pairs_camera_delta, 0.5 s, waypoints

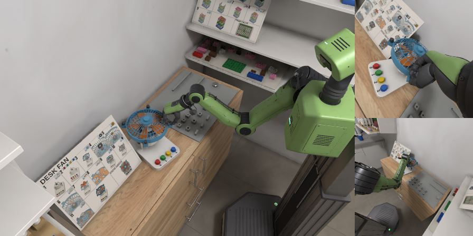R -30 21 1402, -5 67 74, -99 -14 7, 8, tips 14 36 124, 25 58 124, 5 59 124, -11 43 55. Base. Camera 2041, 1 -67 -74

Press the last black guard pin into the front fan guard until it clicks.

position x=+1 y=-10 z=-10 rotation rx=-0.1 ry=+0.4 rz=-0.4 grip=+2 thumb thumb_x=+0 thumb_y=+0 thumb_z=+0 index index_x=+0 index_y=+3 index_z=+0 middle middle_x=+0 middle_y=+2 middle_z=+0 ring ring_x=+0 ring_y=+0 ring_z=+0 | base forward=+0 left=+0 turn_left=+0.0
